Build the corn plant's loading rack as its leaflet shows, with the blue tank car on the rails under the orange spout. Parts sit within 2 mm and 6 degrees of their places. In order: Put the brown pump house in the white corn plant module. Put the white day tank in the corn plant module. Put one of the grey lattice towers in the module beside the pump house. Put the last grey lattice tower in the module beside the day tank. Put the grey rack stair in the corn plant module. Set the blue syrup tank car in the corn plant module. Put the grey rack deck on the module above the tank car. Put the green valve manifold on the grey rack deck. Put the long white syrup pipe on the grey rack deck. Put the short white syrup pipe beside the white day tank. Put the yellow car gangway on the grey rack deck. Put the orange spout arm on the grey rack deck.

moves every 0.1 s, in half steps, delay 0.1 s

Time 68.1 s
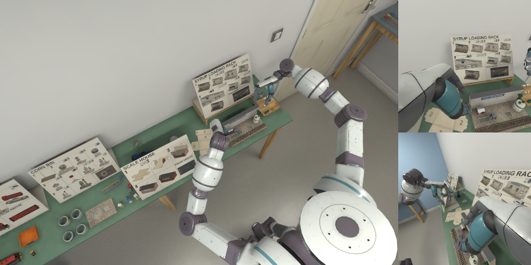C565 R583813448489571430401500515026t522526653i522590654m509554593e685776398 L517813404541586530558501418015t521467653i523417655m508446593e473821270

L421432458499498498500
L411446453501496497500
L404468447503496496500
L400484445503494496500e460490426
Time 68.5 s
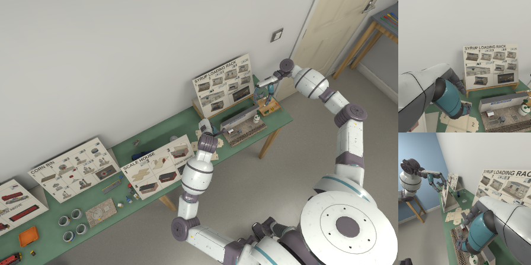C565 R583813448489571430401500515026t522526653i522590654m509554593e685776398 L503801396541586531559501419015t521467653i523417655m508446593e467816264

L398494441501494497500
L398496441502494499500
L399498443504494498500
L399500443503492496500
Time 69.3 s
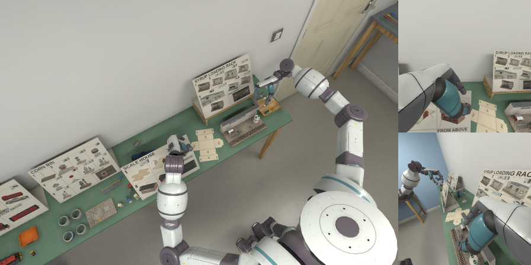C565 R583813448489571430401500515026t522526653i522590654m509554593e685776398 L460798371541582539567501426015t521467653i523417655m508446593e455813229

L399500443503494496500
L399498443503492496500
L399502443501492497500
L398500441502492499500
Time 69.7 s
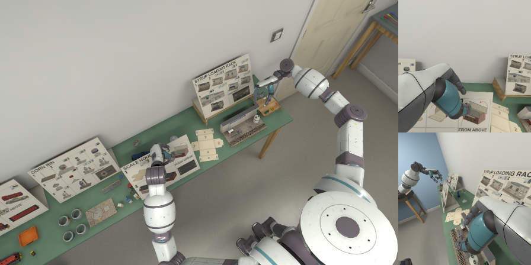C565 R583813448489571430401500515026t522526653i522590654m509554593e685776398 L441797361542581542570501429015t521467653i523417655m508446593e454810219

L398498441504494498500
L399500443503494496500
L399500443503492496500
L398498441504492498500
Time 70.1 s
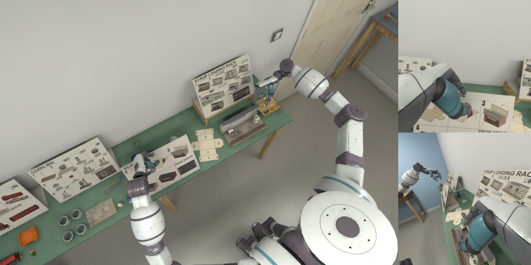C565 R583813448489571430401500515026t522526653i522590654m509554593e685776398 L421797349541579545573501432015t521467653i523417655m508446593e453808210

L399498443504492498500
L399498443501492497500
L399500443501494497500
L401502442502494499500
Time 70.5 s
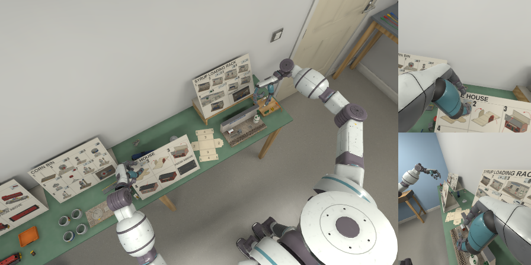C565 R583813448489571430401500515026t522526653i522590654m509554593e685776398 L400796337540577549577501436015t521467653i523417655m508446593e452804204

L401508442504492498500
L404518445504490498500
L421548454503492496500
L441580466503492496500e508516489
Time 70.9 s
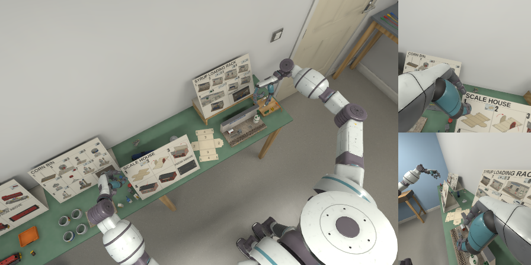C565 R583813448489571430401500515026t522526653i522590654m509554593e685776398 L378799323539575553580500440015t521467653i523417655m508446593e451802202

L467606481501492497500
L484614491502492499500
L496616497502494499500
L498618496502494499500
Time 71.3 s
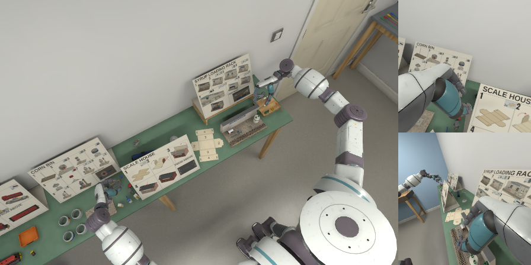C565 R583813448489571430401500515026t522526653i522590654m509554593e685776398 L371820320538573556583499444015t521467653i523417655m508446593e455810200

L498618496504494498500
L496616497504492498500
L496612497
L497602499502494499500
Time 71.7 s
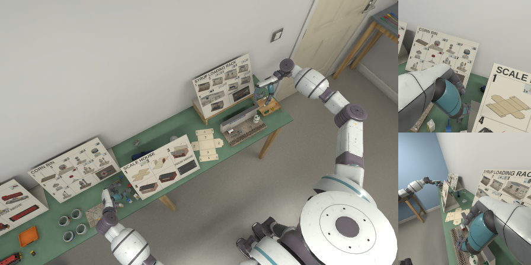C565 R583813448489571430401500515026t522526653i522590654m509554593e685776398 L370841319537572559585499447015t521467653i523417655m508446593e459817201

L497578499
L499554498501496497500
L499524498500498500500
hold
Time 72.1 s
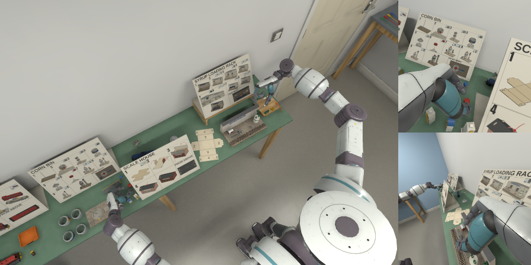C565 R583813448489571430401500515026t522526653i522590654m509554593e685776398 L370857319537571561586499449015t521467653i523417655m508446593e463823204

hold
L500500500
hold
hold
L504514507
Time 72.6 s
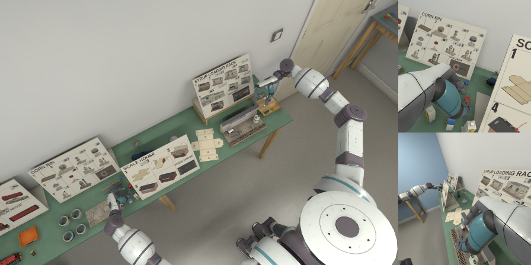C565 R583813448489571430401500515026t522526653i522590654m509554593e685776398 L370858319536571561586499450015t521467653i523417655m508446593e463824204

L508530511500498500500
L509538513
L506534508
L504530503
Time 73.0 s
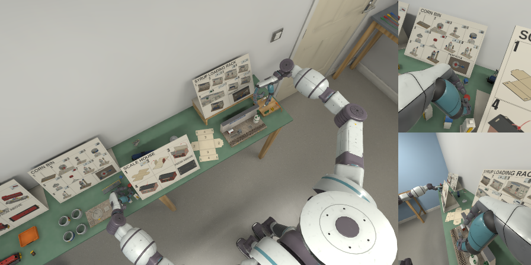C565 R583813448489571430401500515026t522526653i522590654m509554593e685776398 L371863321536571561587499450015t521467653i523417655m508446593e465826205

L503528501
L500516500
hold
Lt500501500
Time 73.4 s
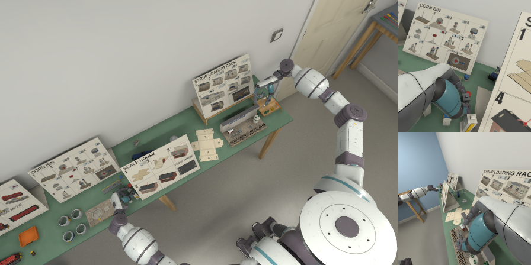C565 R583813448489571430401500515026t522526653i522590654m509554593e685776398 L371868321536571561587499450014t521466653i523417655m508446593e466827207

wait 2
Lt500496500i500503500
Lt500495500i500504500
Lt500495500i500504500
Lt500495500i500505500
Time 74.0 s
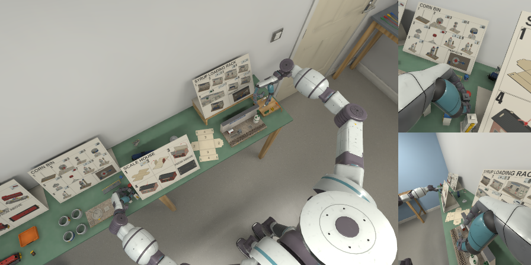C565 R583813448489571430401500515026t522526653i522590654m509554593e685776398 L371868321536571561587499450009t521463653i523420655m508446593e466827207

Lt500496500i501505500
Lt500496500i501505500
Lt500500499i500501500
Lt500496499i500504499m500500499
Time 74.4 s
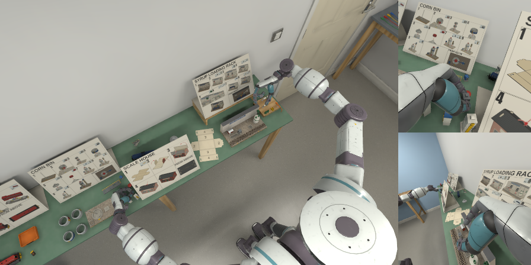C565 R583813448489571430401500515026t522526653i522590654m509554593e685776398 L371868321536571561587499451004t522459654i524424655m508446593e466827207

Lt501491497i501508497m500500496
Lt501488497i502511497
Li502510497m500500496
Lt501489497m500500496
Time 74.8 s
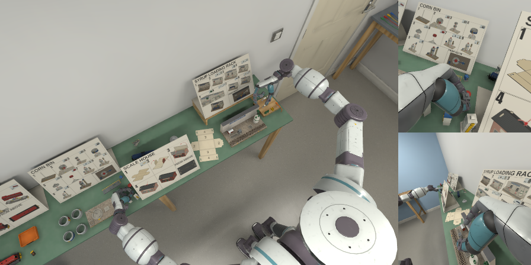C565 R583813448489571430401500515026t522526653i522590654m509554593e685776398 L371868321536571561587499451002t522458653i524425655m508446589e466827207

Li501510497m500500496
Lm500500496
Lm500500496
L500492500
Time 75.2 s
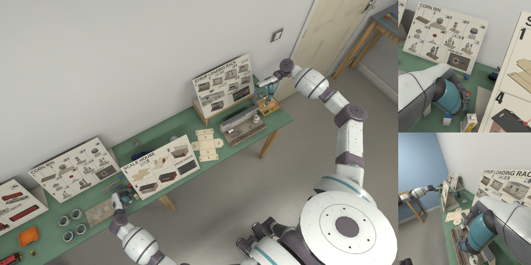C565 R583813448489571430401500515026t522526653i522590654m509554593e685776398 L371868321536571561587499451002t522458653i524425655m509445585e466827207

L500478500m500500496e493488490
L499464498t501491498i501508498
L499456498t501495499i501505499m500499497
L501446497499502498500t501496499i501504499m500499499
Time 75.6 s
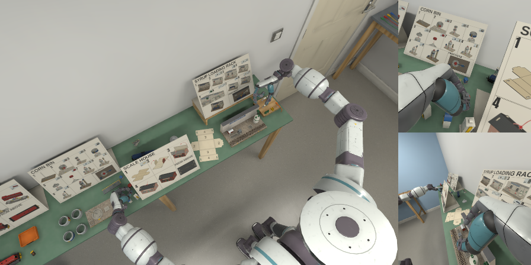C565 R583813448489571430401500515026t522526653i522590654m509554593e685776398 L371863321535571561587499451002t521458653i524425655m509445580e465826205

L501424497m500499501
L499402494500504500500
L501392493m500500501
L498384492502506499500t501494498i501506498
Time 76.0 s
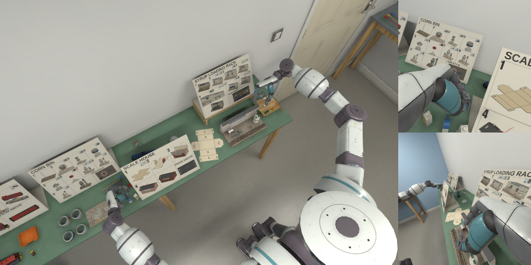C565 R583813448489571430401500515026t522526653i522590654m509554593e685776398 L371847320537571560586499449003t522458653i524425655m509444581e462821201

L499382494t501493498i501507498m500500499
L502384495500506500500t501492498i501508498e474452489
L508386498m500500498e474452489
L525394509500506500500t501490497i501509497
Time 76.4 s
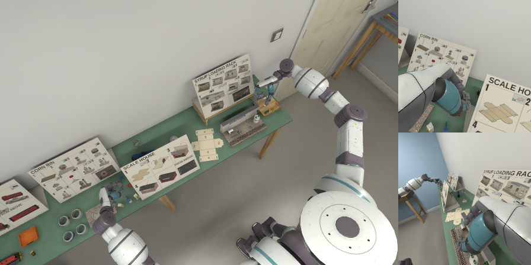C565 R583813448489571430401500515026t522526653i522590654m509554593e685776398 L372823319538571559584499447003t522458653i524425655m509444580e457812199

L555418527501506497500t501489497i501510497
L580446543501506497500
L594474552500506500500
L600494555500506500500t502490497
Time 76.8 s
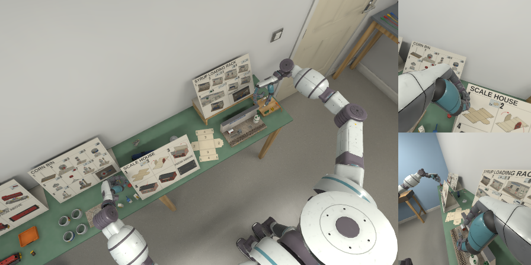C565 R583813448489571430401500515026t522526653i522590654m509554593e685776398 L384808325541571558583498444002t521457653i524425655m509444579e455807197

L601500557
L602500559502504499500
L602500559502506499500
L602502559
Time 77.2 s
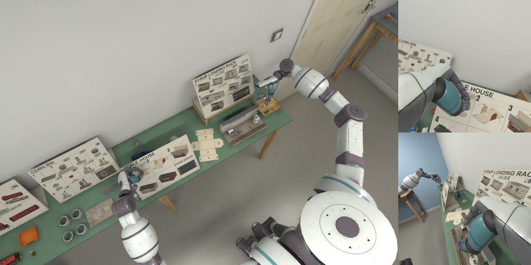C565 R583813448489571430401500515026t522526653i522590654m509554593e685776398 L407808338542571556581499441002t522457653i524425655m509444579e457813198

L599500558500506500500
L601502557499506498500
L601498557
L602500559502504499500e506518537
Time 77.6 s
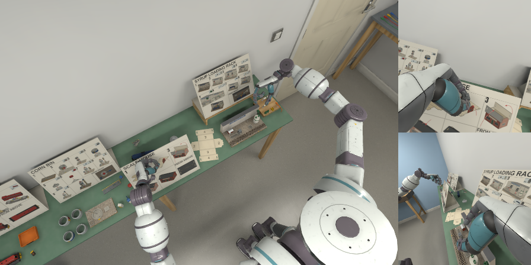C565 R583813448489571430401500515026t522526653i522590654m509554593e685776398 L428808350544571555579498439002t522457653i524425655m509444579e459817204

L601500557500506500500
L601502557500506500500
L601500557500506500500t501492498i501509497
L602500559t501491498i501510497
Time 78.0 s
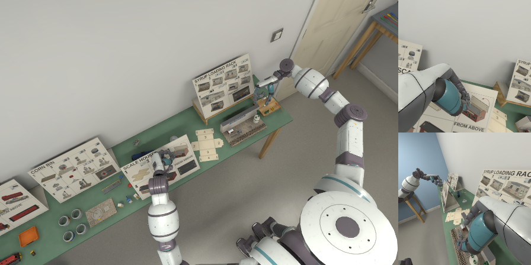C565 R583813448489571430401500515026t522526653i522590654m509554593e685776398 L449808362546571554577498436002t522457653i524425655m509444579e461822214

L602500559500504500500t501492498i501509497
L602502559500504500500t501493498i501507498
L599500558500504500500t501491497i501508497
L579498546500504500500t501495499i501505499
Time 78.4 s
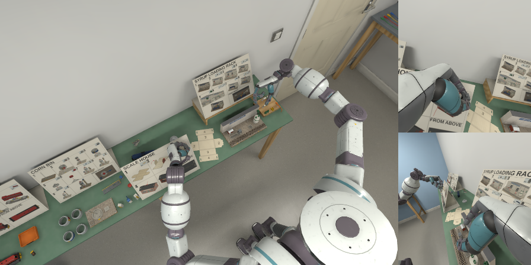C565 R583813448489571430401500515026t522526653i522590654m509554593e685776398 L467809373547571552575498434003t522458653i524425655m509444579e464826223

L542500523t501496499i500503499m500500501
Li501504499m500500502
Lt501495499
Lt501496499
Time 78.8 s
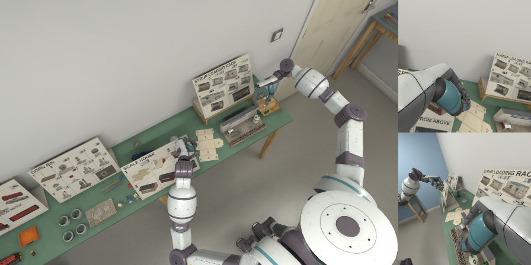C565 R583813448489571430401500515026t522526653i522590654m509554593e685776398 L475808377548571552574498433003t522458653i524425655m509444580e466828231

Lm500500501
L507500505
L541500526500502500500i500504499
L578502544
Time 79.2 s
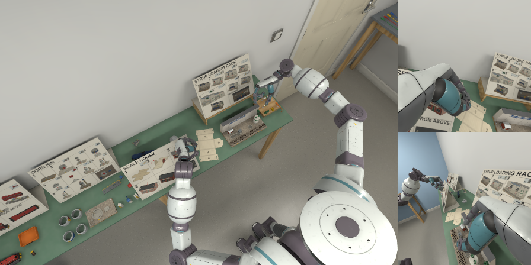C565 R583813448489571430401500515026t522526653i522590654m509554593e685776398 L477808379549571552574498433003t522458653i524425655m509444581e467829233

L601502557500504500500i500505499
L605500560500504500500i500504499e531514574
L602498559501504502500e532510576
L601500557501504502500e536510576
